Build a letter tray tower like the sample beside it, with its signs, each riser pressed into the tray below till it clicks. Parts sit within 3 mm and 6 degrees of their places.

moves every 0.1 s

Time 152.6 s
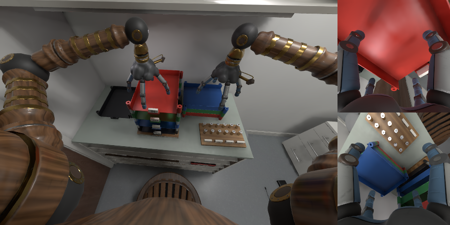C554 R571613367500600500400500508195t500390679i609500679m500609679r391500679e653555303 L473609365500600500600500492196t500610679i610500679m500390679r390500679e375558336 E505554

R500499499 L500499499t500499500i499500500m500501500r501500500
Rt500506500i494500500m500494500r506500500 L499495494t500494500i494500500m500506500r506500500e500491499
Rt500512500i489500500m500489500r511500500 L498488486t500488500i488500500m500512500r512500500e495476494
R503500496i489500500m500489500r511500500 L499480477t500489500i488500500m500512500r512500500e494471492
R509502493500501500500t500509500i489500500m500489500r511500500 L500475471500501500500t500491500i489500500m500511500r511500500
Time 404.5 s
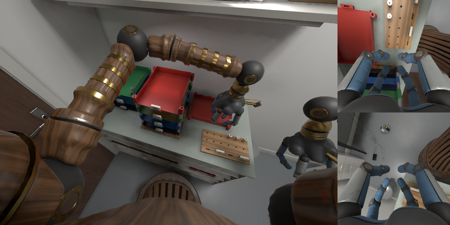C554 R639632271520585452438549561038t500471679i529500679m500529679r471500679e669534218 L573632333500600498555499416039t500529679i530500679m500471678r471500678e472546354 E505554

L535539497501502499500
L535540497500503499500
L534540497501503499500
L533539497501502499500
L533537497501502498500
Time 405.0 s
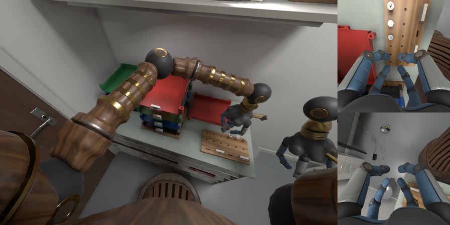C554 R639632271520585452438549561038t500471679i529500679m500529679r471500679e668534218 L593654331499600498551499414039t500529679i530500679m500471678r471500678e493561347 E505554

L531534497501502498500
L523526497501502498500
L515517498
L506508500
L500501500501500499500
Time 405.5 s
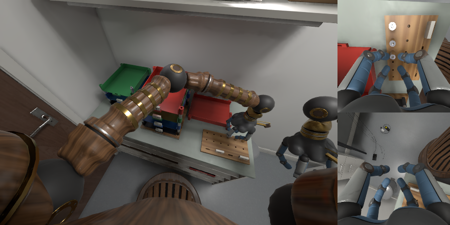C554 R639632271520585452438549561038t500471679i529500679m500529679r471500679e668534219 L605667330500600499549499413039t500529679i530500679m500471678r471500678e504570340 E505554

L498499500
hold
L499500500
L499505501
L499511501
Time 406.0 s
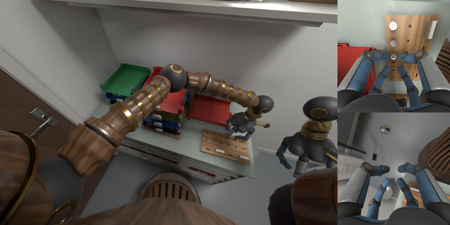C554 R639632271520585452438549561038t500471679i529500679m500529679r471500679e668534218 L605668331500600499549499413039t500529679i530500679m500471678r471500678e504570340 E505554

L499517501501500500500
L499522500
L499522499
L499518499
L499509499
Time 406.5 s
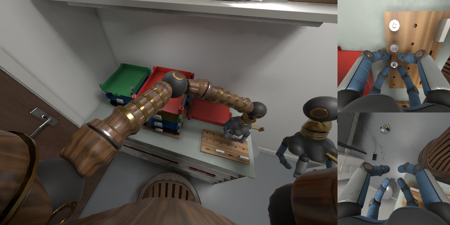C554 R639632271520585452438549561038t500471679i529500679m500529679r471500679e668534218 L605679331500600500549500413039t500529679i530500679m500471678r471500678e505576339 E505554

hold
hold
Lt500498500i497500500m500502500r502500500
Lt500492500i491500500m500507500r507500500
Lt500488500i487500499m500511500r511500500
Lt500488500i487500499m500511500r511500500
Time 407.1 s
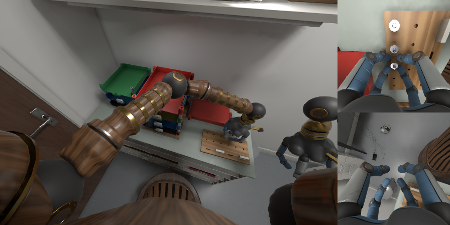C554 R639632271520585452438549561038t500471679i529500679m500529679r471500679e668534218 L605679331500600500549500413028t500523679i523500679m500476679r476500679e505577339 E505554

Lt500495500i494500499m500505500r507500500
Lt500496500i496500500m500505500r505500500
Lt500495498i494500497m500507497r506500497
Lt500486492i481500489m500519489r519500489
Lt500483489i475500484m500524484r524500484
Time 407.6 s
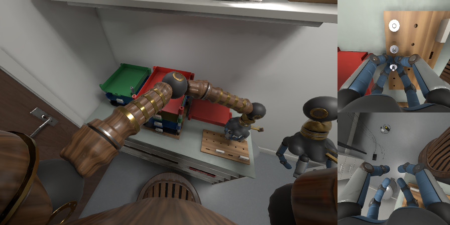C554 R639632271520585452438549561038t500471679i529500679m500529679r471500679e668534218 L605679331500600500549500413014t500516679i516500678m500482679r483500679e505577339 E505554

hold
L499497499i477500485r522500486
L499488499
L498477499
L498467499
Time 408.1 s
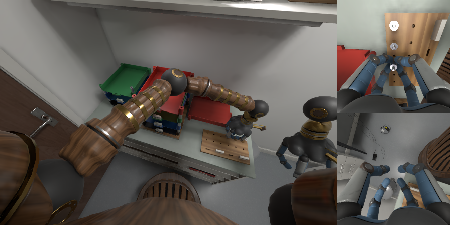C554 R639632271520585452438549561038t500471679i529500679m500529679r471500679e668534218 L605673331500600500549500413013t500516678i516500678m500483678r483500678e505574339 E505554

L498461500
L491456501
L483453502500499501500t500482489i474500483m500525484r525500484
L475454504501499501500t500481488i473500481m500527482r526501482
L469456504501498501500t500479487i470500479m500530480r529501480
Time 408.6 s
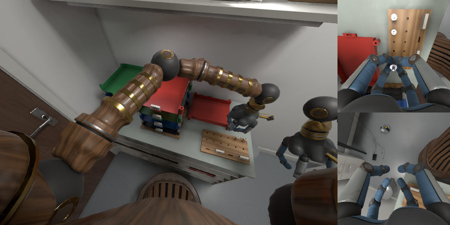C554 R639632271520585452438549561038t500471679i529500679m500529679r471500679e668534218 L597648332500600502550502413013t500516678i516500678m500483678r483500678e496559345 E505554

L465458505501498502500t500478485i468500477m500531478r531501478
L463460505501498503500
L462461506502498503500
L461462506502498502500
L460463505501498502500
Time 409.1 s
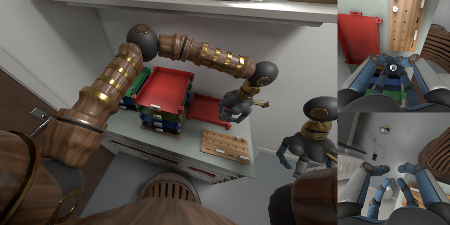C554 R639632271519585452438549561038t500471679i529500679m500529679r471500679e668534218 L576627336497600506553506416013t500515678i516500678m500483678r483500678e478543351 E505554

L459464505501498502500
L458465506501498502500
L457466506501499502500
L457467505501499502500
L456468505501499502500e463490502
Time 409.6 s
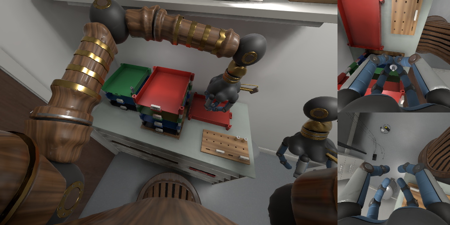C554 R639632271519585452438549561038t500471679i529500679m500529679r471500679e669534218 L553608339495600509555510417013t500515678i516500678m500483678r483500678e457528352 E505554

L455470506501499502500e462500504
L454472506501499502500e460496501
L453473506501499502500e459489496
L452474505501499501500
L450476505501500501500
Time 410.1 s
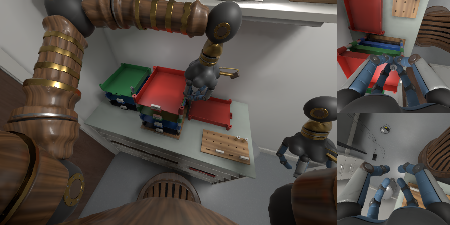C554 R639632271519585452438549561038t500471679i529500679m500529679r471500679e669534218 L528593342494599511556513418013t500515678i516500678m500483678r483500678e432524351 E505554

L449478505501500501500
L449480506501500501500
L449483507501501500500
L448485507501501500500
L447487507501501500500
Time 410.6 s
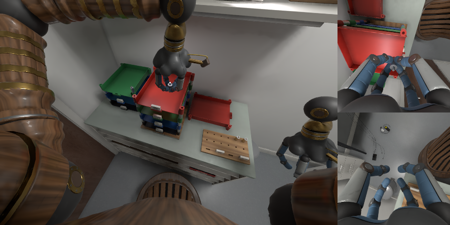C554 R640632271519585452438549561038t500471679i529500679m500529679r471500679e669534218 L500583346495599514555515418013t500515678i516500678m500483678r483500678e403521342 E505554

L446489508501501499500
L446491508501501499500
L446493508501501499500
L447495509501501499500
L448497510501502498500e454512465
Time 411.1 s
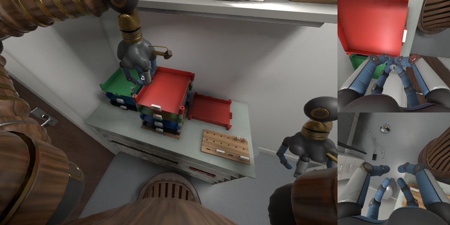C554 R640632271519585452438549561038t500471679i529500679m500529679r471500679e669534218 L471579351499599517553515416013t500515678i516500678m500483678r483500678e373528327 E505554

L452497510501502498500e458512465
L462498507501501499500
L474500504
L487500502500500500500
hold
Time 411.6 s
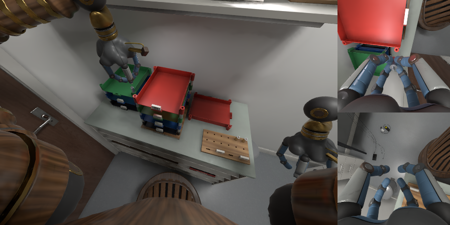C554 R640632271520585452438549561038t500471679i529500679m500529679r471500679e670534218 L456579355502598517552514416013t500515678i516500678m500483678r483500678e358534314 E505554

hold
hold
hold
hold
L498500499
hold
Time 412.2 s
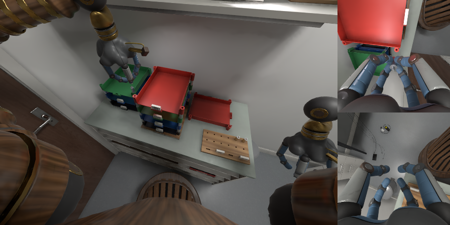C554 R640632271520585452438549561038t500471679i529500679m500529679r471500679e670534218 L456579355502598517552514416013t500515678i516500678m500483678r483500678e358534314 E505554

L499500498
hold
hold
hold
B500500496
B500499483
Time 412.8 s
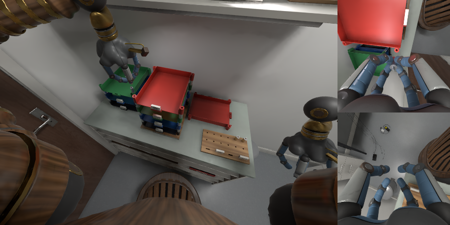C554 R640632271520585452438549561038t500471679i529500679m500529679r471500679e670534219 L456579354502598517552514416013t500515678i516500678m500483678r483500678e358534313 E505554

B500498465
B500498450
B500497442
B500497441
B500497447
